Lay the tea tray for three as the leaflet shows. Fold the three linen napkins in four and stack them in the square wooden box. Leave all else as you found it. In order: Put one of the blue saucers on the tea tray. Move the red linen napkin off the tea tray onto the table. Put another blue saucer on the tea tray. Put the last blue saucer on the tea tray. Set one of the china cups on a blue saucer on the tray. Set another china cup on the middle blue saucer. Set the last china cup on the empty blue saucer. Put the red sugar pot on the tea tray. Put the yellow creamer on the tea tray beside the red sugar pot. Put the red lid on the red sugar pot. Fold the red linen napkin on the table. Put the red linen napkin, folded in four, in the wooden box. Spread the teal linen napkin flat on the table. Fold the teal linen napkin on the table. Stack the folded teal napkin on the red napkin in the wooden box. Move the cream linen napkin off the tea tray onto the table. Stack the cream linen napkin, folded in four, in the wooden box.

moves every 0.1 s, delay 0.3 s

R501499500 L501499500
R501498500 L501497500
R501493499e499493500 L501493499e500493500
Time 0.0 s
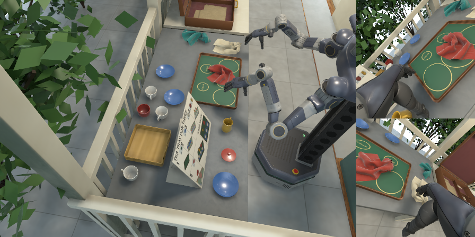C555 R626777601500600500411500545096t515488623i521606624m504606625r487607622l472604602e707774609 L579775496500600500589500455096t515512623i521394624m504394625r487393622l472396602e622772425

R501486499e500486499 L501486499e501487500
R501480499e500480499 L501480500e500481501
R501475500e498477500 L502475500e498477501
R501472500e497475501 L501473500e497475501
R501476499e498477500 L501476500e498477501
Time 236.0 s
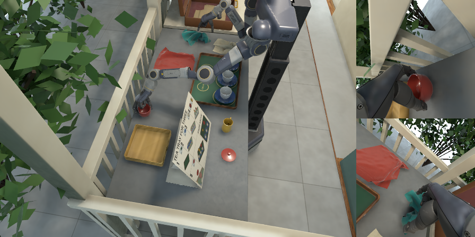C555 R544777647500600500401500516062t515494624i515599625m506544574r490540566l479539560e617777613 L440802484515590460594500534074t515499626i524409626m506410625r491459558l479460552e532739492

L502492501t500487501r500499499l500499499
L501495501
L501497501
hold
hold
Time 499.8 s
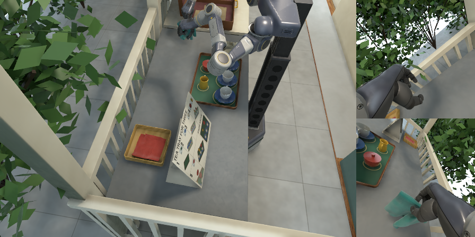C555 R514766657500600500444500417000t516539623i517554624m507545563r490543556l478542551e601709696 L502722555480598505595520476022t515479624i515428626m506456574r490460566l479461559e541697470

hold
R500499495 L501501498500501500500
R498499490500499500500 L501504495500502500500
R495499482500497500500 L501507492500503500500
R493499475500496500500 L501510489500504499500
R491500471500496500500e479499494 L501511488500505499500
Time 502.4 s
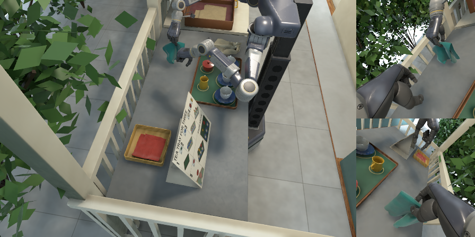C555 R489766588501600500475500403000t516539623i517554624m507545563r490543556l478542551e553709664 L501751528488599509578515440022t515479624i515428626m506456574r490460566l479461559e578724451

R497499489 L502504496500502500500
R499500495
hold
L501499501
hold
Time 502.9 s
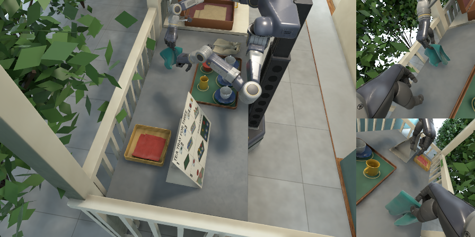C555 R486766581500600500478500402000t516539623i517554624m507545563r490543556l478542551e548709656 L501755525489599510575514436022t515479624i515428626m506456574r490460566l479461559e581726450

R502499501
hold
hold
R501499501 L502499502
R501499501500499500500
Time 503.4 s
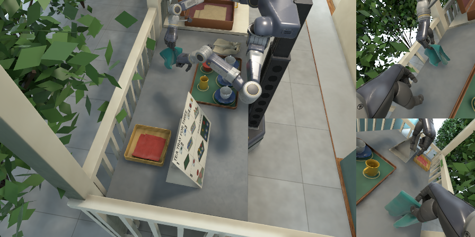C555 R486766581500600500478500402000t516539623i517554624m507545563r490543556l478542551e548709656 L501755525489599510575514436022t515479624i515428626m506456574r490460566l479461559e581726450

hold
R502499501500500500500 L501500501
hold
R501500501
hold
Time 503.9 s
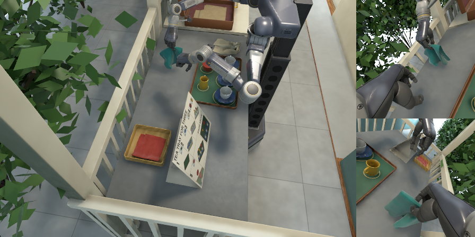C555 R486766581500600500479500402000t516539623i517554624m507545563r490543556l478542551e548709656 L501755525489599510575514436022t515479624i515428626m506456574r490460566l479461559e581726450

hold
hold
hold
hold
hold
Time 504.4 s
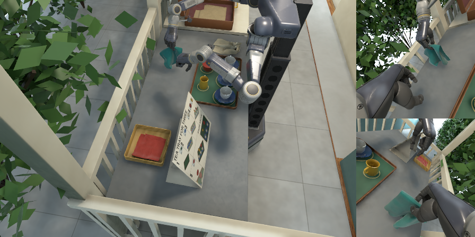C555 R486766581500600500479500402000t516539623i517554624m507545563r490543556l478542551e548709656 L501755525489599510575514436022t515479624i515428626m506456574r490460566l479461559e581726450

hold
hold
hold
hold
R497501500
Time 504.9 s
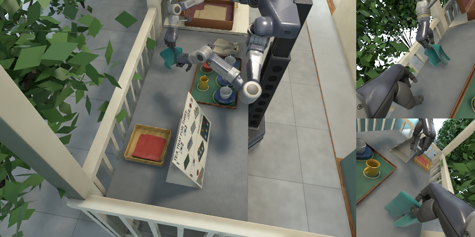C555 R486766581500600500479500402000t516539623i517554624m507545563r490543556l478542551e548709656 L501755525489599510575514436022t515479624i515428626m506456574r490460566l479461559e581726450

R492503499
R484507498
R477510497
R473512496
R473513496
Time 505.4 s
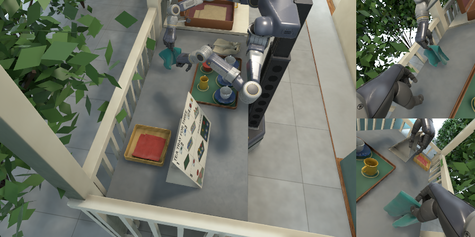C555 R482768580500600500479500402000t516539623i517554624m507545563r490543556l478542551e547711652 L502755525489599509575514436022t515479624i515428626m506456574r490460566l479461559e581726450

R477514497
R482515498
R491516500
R500516501
R507514504
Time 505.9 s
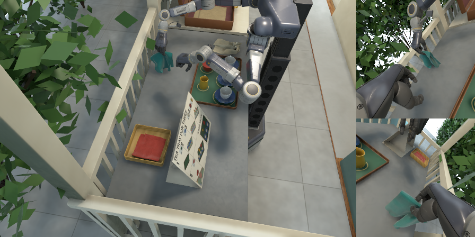C555 R467777578500600500479500402000t516539623i517554624m507545563r490543556l478542551e542715630 L501755525489599510575514436022t515479624i515428626m506456574r490460566l479461559e581726450

R512511505e502505518
R514508506
R516507506
R517507506
R516505507
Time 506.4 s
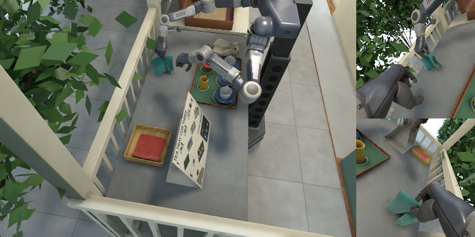C555 R471783579500600500479500402000t516539623i517554624m507545563r490543556l478542551e543718635 L501755525489599510575514436022t515479624i515428626m506456574r490460566l479461559e581726450

R515504508
R515505509
R515505509
R513503508
R510502506
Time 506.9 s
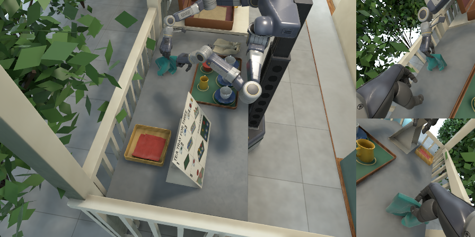C555 R480787583500600500479500402000t516539623i517554624m507545563r490543556l478542551e547721647 L501755525489599510575514436022t515479624i515428626m506456574r490460566l479461559e581726450

R507502504e501498505
Re499497501
hold
hold
hold
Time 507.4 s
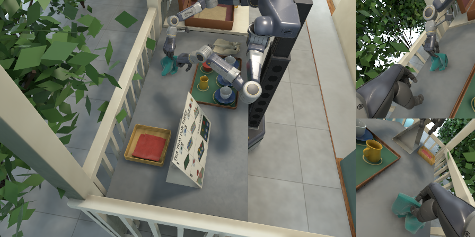C555 R483788585500600500479500402000t516539623i517554624m507545563r490543556l478542551e549721652 L501755525489599510575514436022t515479624i515428626m506456574r490460566l479461559e581726450

hold
R502499502
hold
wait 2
R502500504
R503502507
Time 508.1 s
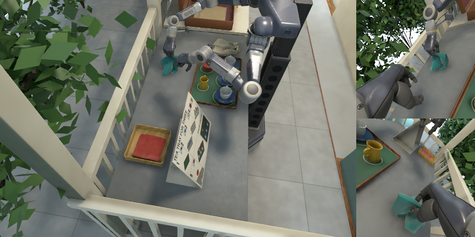C555 R483788585500600500479500402000t516539623i517554624m507545563r490543556l478542551e549721652 L501755525489599510575514436022t515479624i515428626m506456574r490460566l479461559e581726450

R504504512
R505506516
R506507519
R506509520
R505509520
R505510519
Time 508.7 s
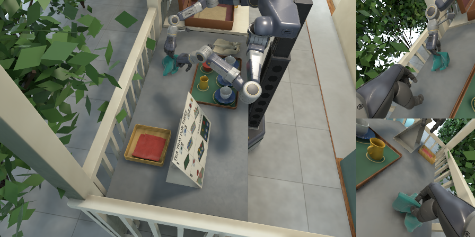C555 R485791591500600500479500402000t516539623i517554624m507545563r490543556l478542551e552723657 L501755525489599510575514436022t515479624i515428626m506456574r490460566l479461559e581726450

R506511519
R505511519e505504506
R505511518
R505512519
R505512519
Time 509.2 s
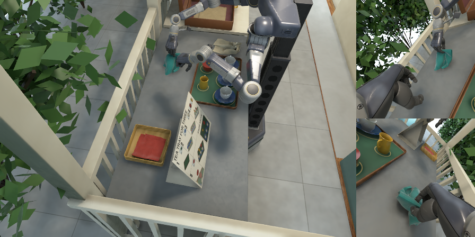C555 R487797603500600500479500402000t516539623i517554624m507545563r490543556l478542551e557727662 L501755525489599510575514436022t515479624i515428626m506456574r490460566l479461559e581726450

R504511519
R504511517
R503509516
R503507512
R503504508
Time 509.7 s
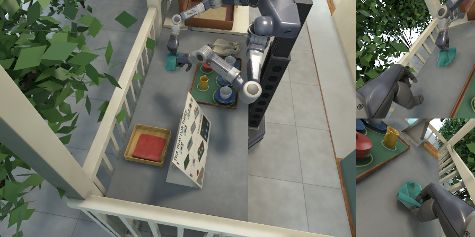C555 R489803612500600500479500402000t516539623i517554624m507545563r490543556l478542551e561731665 L501755525489599510575514436022t515479624i515428626m506456574r490460566l479461559e581726450

R502502504
hold
R501499500
hold
hold
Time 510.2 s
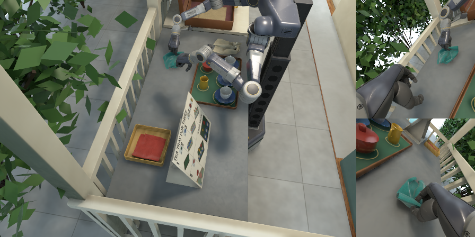C555 R490806616500600500479500402000t516539623i517554624m507545563r490543556l478542551e562732666 L501755525489599510575514436022t515479624i515428626m506456574r490460566l479461559e581726450

hold
L500502506
L500506512500499499500
L498512522500498498500e480501506
L497517530501497497500e475504509
L497520535501496497500
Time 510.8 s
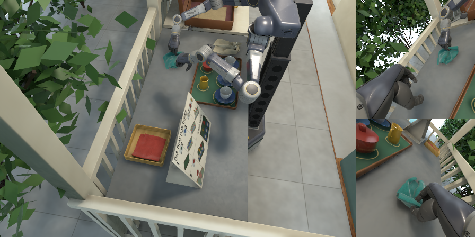C555 R490806616500600500479500402000t516539623i517554624m507545563r490543556l478542551e562732666 L501756527490599509576514436022t515479624i515428626m506456574r490460566l479461559e579727451

L497522537501496497500
L496522537501497497500
L496522537501497496500
L497522537501496496500
L497522537501496497500e475514526
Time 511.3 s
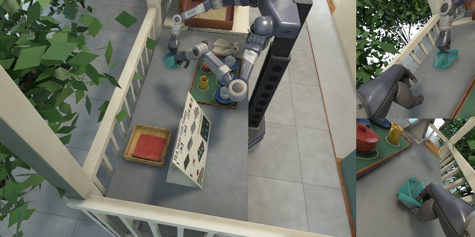C555 R490806616500600500479500402000t516539623i517554624m507545563r490543556l478542551e562732666 L499769548497599511581509442022t515479624i515428626m506456574r490460566l479461559e564732459

L497522537501496497500e477512527
L496521537502496497500e479513529
L497521534502497498500e483513528
L498521530501498499500
L498520524
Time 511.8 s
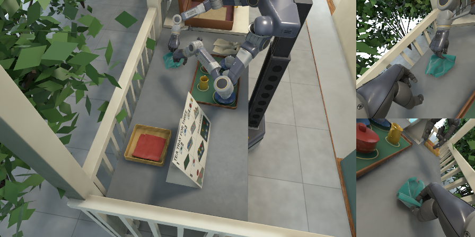C555 R490806616500600500479500402000t516539623i517554624m507545563r490543556l478542551e562732666 L497781569503599513586504448022t515479624i515428626m506456574r490460566l479461559e551740475

L499520520500499500500
L499520517
L499519516
L500518515
L500516513
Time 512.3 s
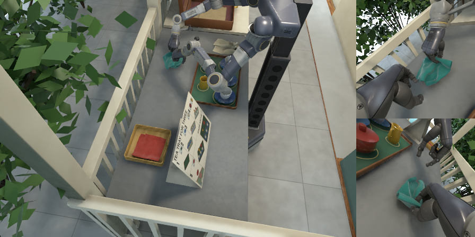C555 R490806616500600500479500402000t516539623i517554624m507545563r490543556l478542551e562732666 L496793581504599513586503450022t515479624i515428626m506456574r490460566l479461559e547746486

L500512510e496502509
Re496497498 L500508506
hold
L501500500
hold
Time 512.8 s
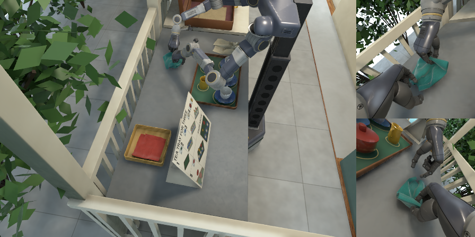C555 R490806616500600500479500402000t516539623i517554624m507545563r490543556l478542551e562732666 L495800587504599513586503450022t515479624i515428626m506456574r490460566l479461559e546748492

hold
L501502501
L500505501
L500509502
L500512502
L500513502
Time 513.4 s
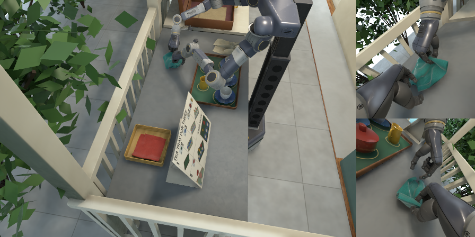C555 R490806616500600500479500402000t516539623i517554624m507545563r490543556l478542551e562731666 L495801587504599514586504450022t515479624i515428626m506456574r490460566l479461559e546749493

L500512501
L501511500
L501509500
L501506500
L501503499
